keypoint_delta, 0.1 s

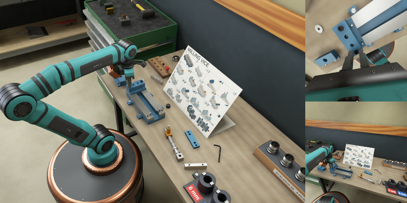R -120 921 1086, 1 100 1, 21 1 -98, 18. Camera 1842, 1 70 72, 100 -1 0

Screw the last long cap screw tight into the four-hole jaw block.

R500500500499500500501500500
